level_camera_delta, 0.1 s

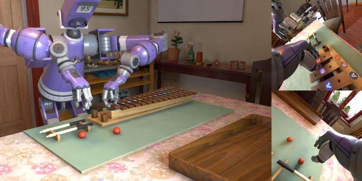R -206 295 1008, 0 100 0, 75 0 -66, 36, tips 15 22 125, 24 73 126, 6 73 126, -10 41 66. L -113 356 1244, 0 100 0, 72 0 69, 24, tips 15 -27 124, 24 -66 126, 7 -67 125, -10 -43 56. Base. Camera 448, 0 23 97, 100 0 0

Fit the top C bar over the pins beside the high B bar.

R500500500500500500501t500500500i500500500m500500501r500500500 L500501500500500500501t500501500i500499500m500499500r500500500 B500500500
